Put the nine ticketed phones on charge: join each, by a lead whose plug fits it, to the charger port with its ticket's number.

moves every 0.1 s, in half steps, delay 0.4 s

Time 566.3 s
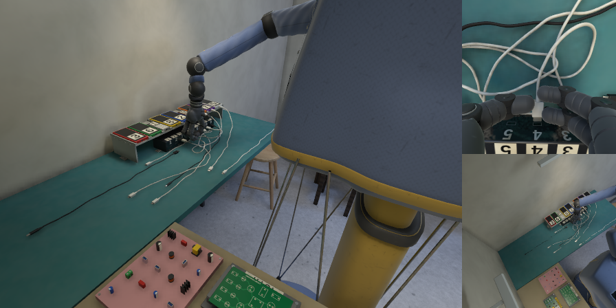C530 R459650550494600502444498417006t500482658i515507660m485515660e550514591

R493504502
R494504501
R496502502
hold
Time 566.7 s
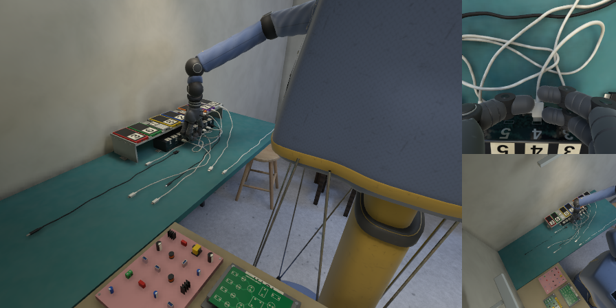C530 R457651551495600499446496416006t500482658i515507660m485515660e549515590

hold
R497498500
R494498501
R494498501
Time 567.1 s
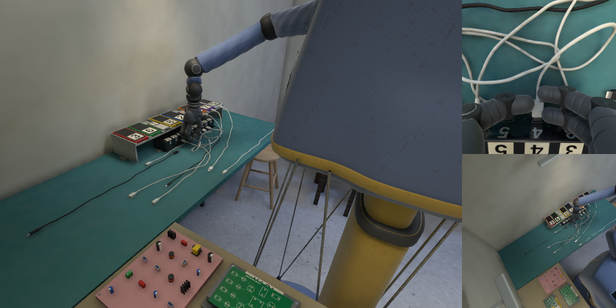C530 R455652552494600498446495416006t500482658i515507660m485515660e549516590

Rt500509495i500492496m500493497
Rt500507497i500494497m500495498
Rt500504498i500496498m500497499
Rt500504499i500496499
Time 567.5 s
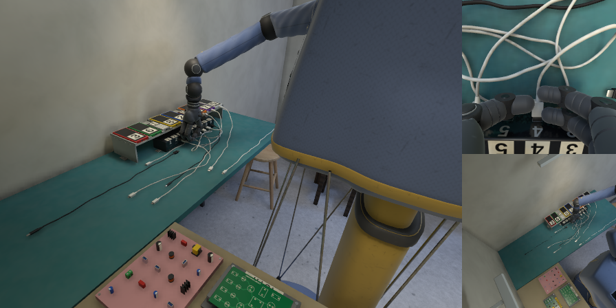C530 R455653552494600498446495416006t500482658i515507660m485514659e548516590

R496498502
hold
R492498504
R488498505
